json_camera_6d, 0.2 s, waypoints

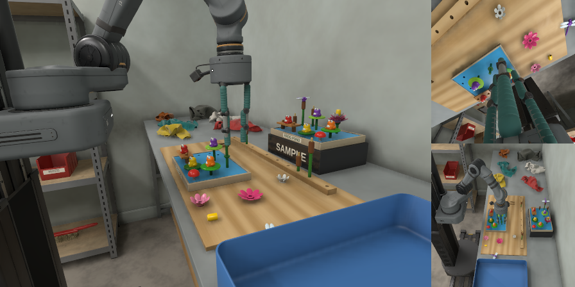R 44 -16 624, 5 96 26, 48 21 -85, 40. Base. Camera 279, -5 -96 -26
{"arm": {"position": [0.044, -0.016, 0.624], "rotation": [0.874, -0.166, 0.457, 0.484, 0.207, -0.850], "gripper": 0.040}, "base": [0.000, 0.000, 0.000]}

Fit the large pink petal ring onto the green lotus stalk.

{"arm": {"position": [0.061, 0.001, 0.573], "rotation": [0.876, -0.161, 0.454, 0.480, 0.211, -0.852], "gripper": 0.066}, "base": [0.000, 0.000, 0.000]}
